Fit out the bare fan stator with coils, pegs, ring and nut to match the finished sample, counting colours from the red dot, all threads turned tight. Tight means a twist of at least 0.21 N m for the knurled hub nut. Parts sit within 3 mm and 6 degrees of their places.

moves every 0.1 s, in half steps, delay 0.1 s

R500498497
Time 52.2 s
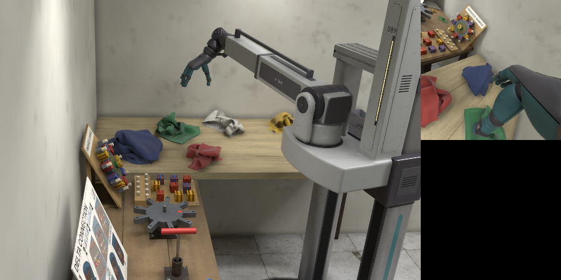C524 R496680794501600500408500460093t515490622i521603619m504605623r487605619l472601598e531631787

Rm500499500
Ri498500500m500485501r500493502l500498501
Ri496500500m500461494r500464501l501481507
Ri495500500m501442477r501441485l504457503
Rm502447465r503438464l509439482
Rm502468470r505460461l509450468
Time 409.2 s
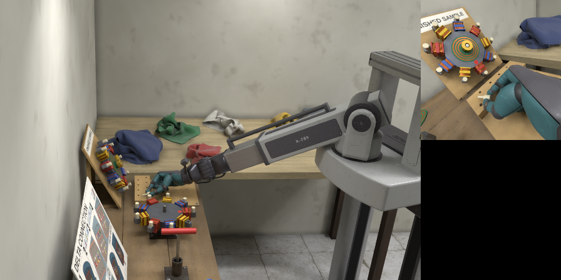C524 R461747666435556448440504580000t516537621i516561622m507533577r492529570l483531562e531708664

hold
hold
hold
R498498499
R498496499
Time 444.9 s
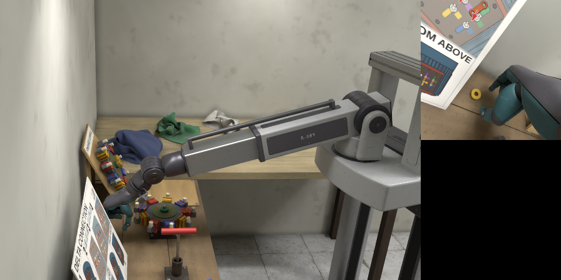C524 R438741593501600501400501500020t515520622i515575623m506536587r492531578l482532570e488683601

R482540487499488502500
R494524495499494502500
hold
hold
hold
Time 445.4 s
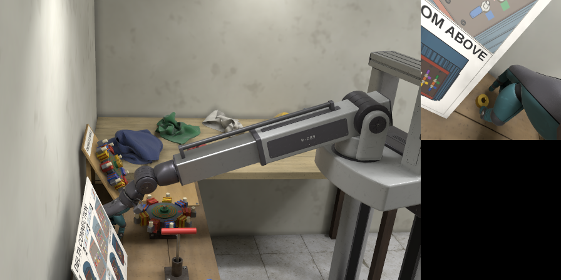C524 R436747591500600501400500494020t515520622i515575623m506536587r492531578l482532570e486688601

R499508502
R496514502
R496522502
R499526502
R500524500
R500516500
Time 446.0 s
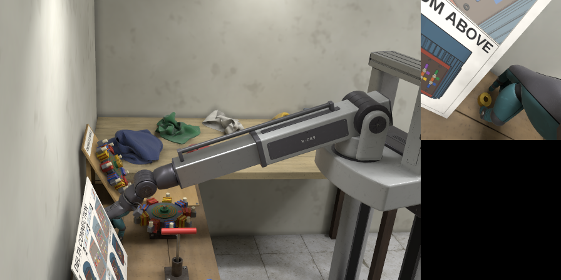C524 R435751592500600501400500494020t515520622i515575623m506536587r492531578l482532570e486693601

hold
hold
hold
Rt500503500i499496500
Rt500504500i500495500
Rt500504500i500494500
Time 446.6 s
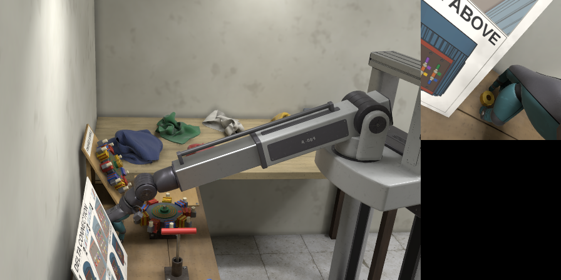C524 R436753591500600501400500494019t515521622i515573623m506536587r492531578l482532570e486694601

Rt500504500i500493499
Rt500504500i500494499
Rt500504500i500495499
Rt500503499i500498500
Rt501508497i501493499m500499497r500499497l501500498
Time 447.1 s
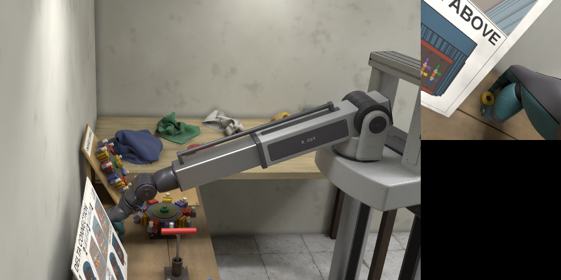C524 R436753591500600501400500494012t515524622i515567623m506536587r492531578l482532570e486694601

Rt501512496i502488498m500498496r500499496l501499496
Rt501511497m500498496
Rt501511497i502488498m500498496r500499496l501499496
Rm500498496r500499496l501500496
R499492502m500499496r500499496l501500496
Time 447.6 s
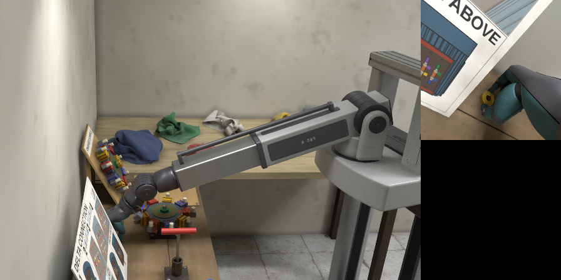C524 R436753591500600501400500494010t515526621i516567623m506534582r492530574l483531565e486694601

R499480502498498499500m500499496r500499496l501500496
R506462505498494499500m501499496r500499496l501500496
R518444513500488500500m501499496r500499496l501500496
R535430524500482500500m500499496r500499496l500500497
R551424535500478500500m500499496r500500496l500500498
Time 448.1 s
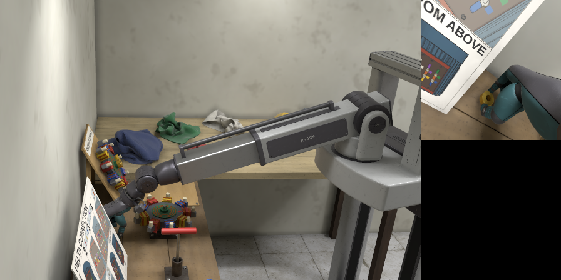C524 R438744593501600500401501488009t515525621i516567623m507532576r492528568l484531558e489684605

R563424543500476500500
R571430549500476500500m500500497r500500497
R575436553501474498500
R579442556500474497500
R583454557498474499500m500501498r500501498
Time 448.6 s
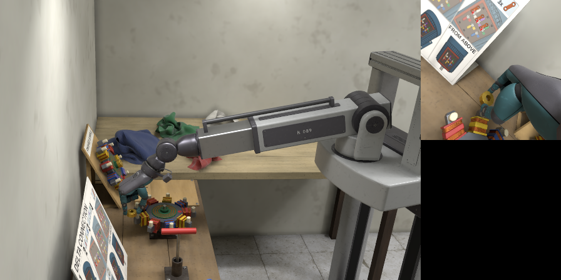C524 R456725605500600501406500466009t515525621i516567623m507532572r492528565l483531557e507668621

R586466559500476500500
R579488556501476498500
R563518543500480497500
R541538529500484497500
R518540515501490498500
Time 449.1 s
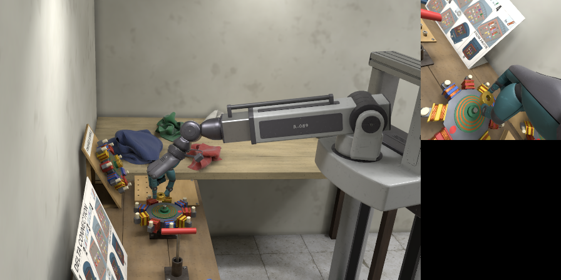C524 R476722618500600500415500448009t515525621i516567623m507533570r492529564l483531556e522667635

R505530504501484498500
R500514500500468500500
R497504500498444499500
R497500500500420497500
R497500500501406498500
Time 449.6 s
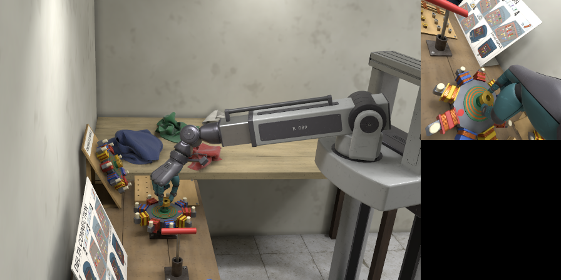C524 R477727619500600500436500423009t515525621i516567623m507533570r492529564l483531556e514670641

R498498499500400500500
R498498499498398499500
R497500500498398499500
R497500500500400497500
R498500499501400498500
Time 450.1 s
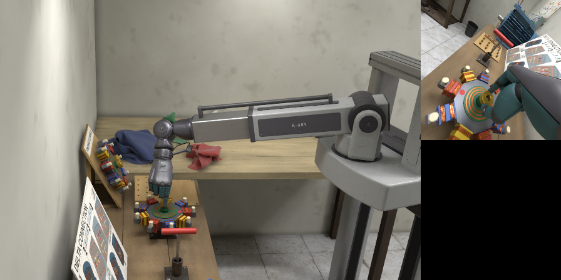C524 R477727619499600500521500402009t515525621i516567623m507533570r492529564l483531556e490671642

R498500499501398498500
R498500499501398498500
R498498499501410498500
R498498499501430498500
R498500499504454498500
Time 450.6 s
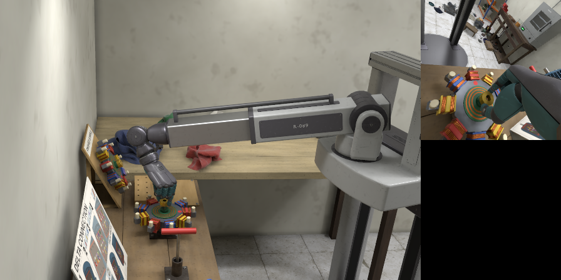C524 R477727619500600499587500451009t515525621i516567623m507533570r492529564l483531556e475671628

R500500500
R500500500501496498500
hold
R498500499500500500500
hold
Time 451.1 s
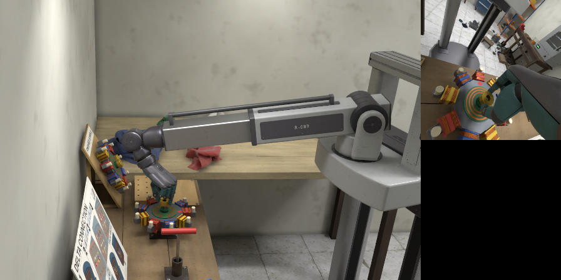C524 R477727619501600500593499464009t515525621i516567623m507533570r492529564l483531556e474672626

R503500497498500499500
R503502497
R501506498
R498510499
R498510499
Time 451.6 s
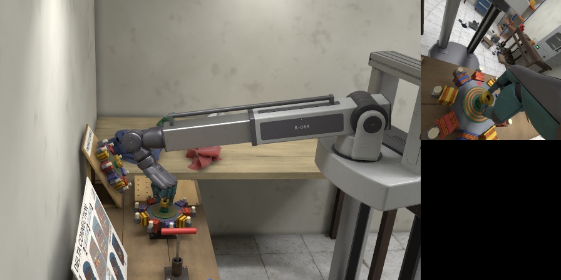C524 R478727619501600499593498464009t515525621i516567623m507533570r492529564l483531556e474673626

R498508499t502511498
hold
hold
hold
R499500502502500501500
R497500503503504503500
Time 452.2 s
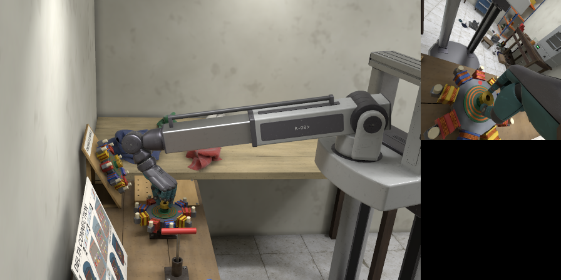C524 R478729619501600499593499464009t516525622i516567623m507533570r492529564l483531556e474674626

R497500503502522501500
R499500502500544500500
R499502502500574500500
R499500502500596500500
R499500502500606500500
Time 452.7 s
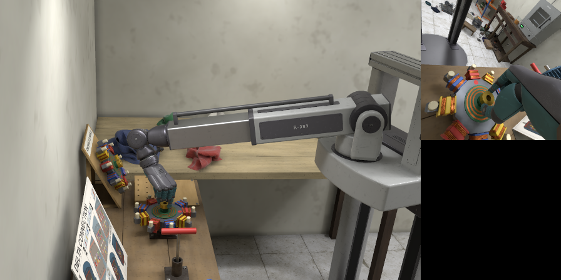C524 R477729619500600501566500425009t515526622i516567623m507533570r492529564l483531556e480673635

R500502503499610502500
R500500503499610502500
R500500503499610502500
R500502503499610502500
R502502501499610502500
